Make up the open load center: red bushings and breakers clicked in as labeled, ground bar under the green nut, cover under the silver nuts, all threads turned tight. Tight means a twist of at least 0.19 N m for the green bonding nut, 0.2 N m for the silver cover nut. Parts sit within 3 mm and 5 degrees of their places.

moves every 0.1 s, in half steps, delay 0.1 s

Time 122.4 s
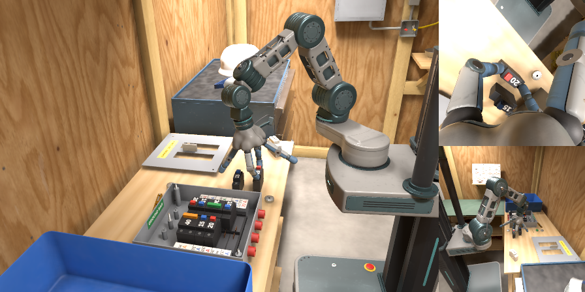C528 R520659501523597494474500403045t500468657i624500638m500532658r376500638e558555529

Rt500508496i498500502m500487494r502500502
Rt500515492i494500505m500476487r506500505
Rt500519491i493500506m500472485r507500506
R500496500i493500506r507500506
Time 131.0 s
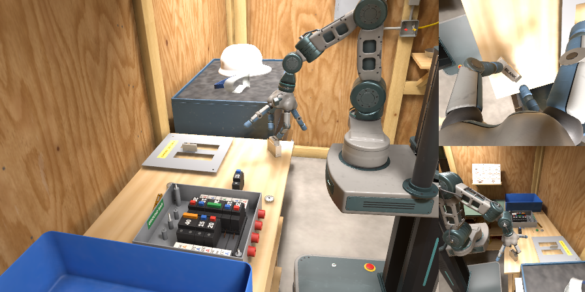C528 R542653558477597493469500595055t500463657i624500638m500537657r376500638e613547544

R498534498t500506500m500495500
R498520498t500512500m500489500
R500508498t500512500m500489500
Rt500501500m500498500
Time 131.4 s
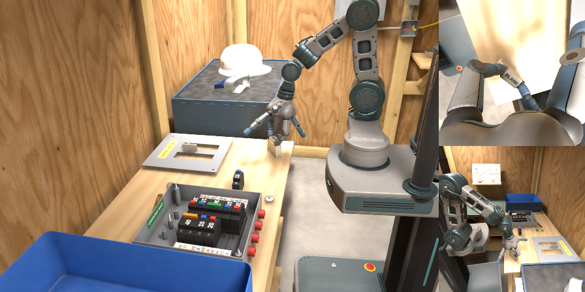C528 R541659558477597493469500595042t500470658i624500638m500531657r376500638e607547546

Rt500504497i498500502m500491496r501500501
R498502500t500512493i495500505m500479490r504500504
Rt500519491i493500506m500471485r507500506
R500496500i493500506r507500506
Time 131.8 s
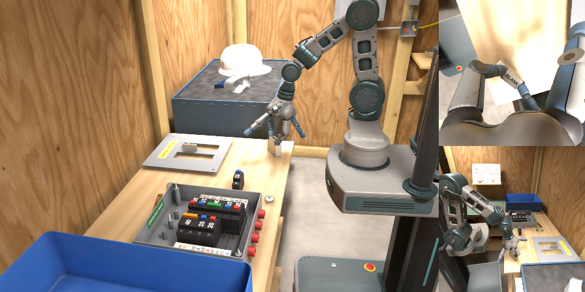C528 R541659558477597493469499595038t500472656i621500641m500529657r378500640e607547546

R498476494500502500500t500518492i493500505m500472486r507500506
R493454482i493500505r507500505
R481442451500506498500i493500505r507500505
R468444420500512498500i493500505r506500504
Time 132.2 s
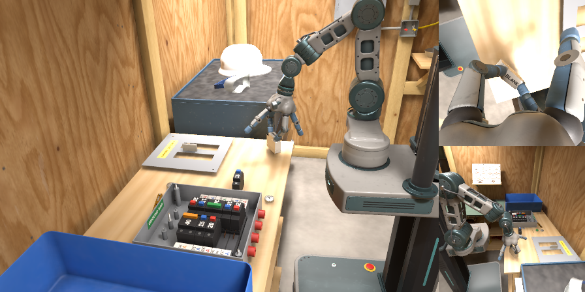C528 R540652555477597493470499595037t500472656i613500647m500529657r386500647e611547545

R459456397500514498500i493500505r507500505
R456470387500514498500i493500504r507500504
R454478383500514500500
R454482381500516500500i498500501r501500500e441500490
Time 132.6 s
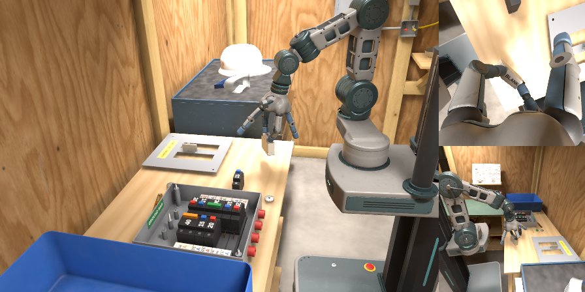C528 R531644533478597496480499598037t500472656i605500653m500529657r394500652e610546544

R454482381498516500500i497500502r503500501
R456482383498514500500i496500502r505500502
R452482383500514500500
R452482381500514500500i499500500r505500503
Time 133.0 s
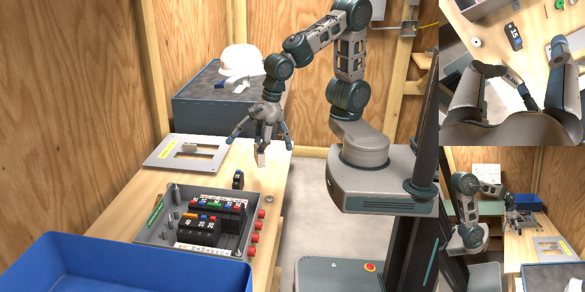C528 R521640507477597498492500600037t500472656i601500655m500529657r398500654e596547540

R454482381500516502500i499500500
R454482383500516502500i498500501
R454482383500514502500
R454482383498514502500
